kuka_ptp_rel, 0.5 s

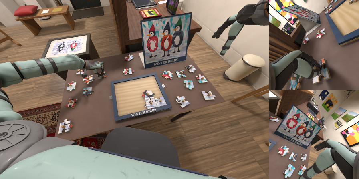R joints 92 80 -55 118 -134 102 -152, 503 -247 315, 0 0 -100, 100 0 0, 81, tips 13 -10 103, 18 89 104, 3 90 105. L joints 54 82 -68 97 104 -32 -6, 516 336 24, 0 0 -100, -82 57 0, 4, tips 13 -31 104, 20 -47 105, 5 -49 105. Torso joints 220. Camera 144 -6 528, 48 13 -87, 18 -98 -4

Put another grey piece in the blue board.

L: PTP_REL {A1 0.86, A2 1.23, A3 0.38, A4 1.25, A5 0.69, A6 -1.24, A7 0.79}
L: GRIP(0.0)
